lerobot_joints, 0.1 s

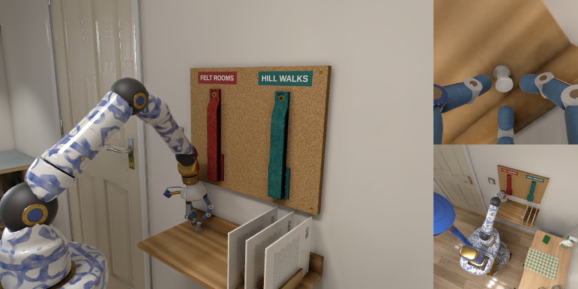R joints 9 41 15 96 -19 33 3, 607 22 49, 20 0 -98, 95 24 20, 34, tips 0 -25 147, 22 13 147, -22 13 146. Torso joints 517. Base. Camera -174 -738 554, 74 64 -21, 65 -76 0
{"j1.pos": 8.7, "j2.pos": 41.5, "j3.pos": 15.5, "j4.pos": 95.9, "j5.pos": -19.3, "j6.pos": 33.2, "j7.pos": 3.2, "grip.pos": 24, "thumb_x.pos": 0.0, "thumb_y.pos": -25.1, "thumb_z.pos": 146.8, "index_x.pos": 21.7, "index_y.pos": 12.6, "index_z.pos": 146.6, "middle_x.pos": -21.8, "middle_y.pos": 12.5, "middle_z.pos": 146.5, "t1.pos": 517.0, "forward.pos": 0.0, "left.pos": 0.0, "turn_left.pos": 0.0}

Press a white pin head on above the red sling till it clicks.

{"j1.pos": 8.1, "j2.pos": 43.6, "j3.pos": 14.5, "j4.pos": 95.5, "j5.pos": -20.0, "j6.pos": 31.2, "j7.pos": 3.8, "grip.pos": 24, "thumb_x.pos": 0.0, "thumb_y.pos": -25.3, "thumb_z.pos": 146.3, "index_x.pos": 22.1, "index_y.pos": 13.0, "index_z.pos": 146.8, "middle_x.pos": -21.8, "middle_y.pos": 12.6, "middle_z.pos": 146.5, "t1.pos": 517.0, "forward.pos": 0.0, "left.pos": 0.0, "turn_left.pos": 0.0}
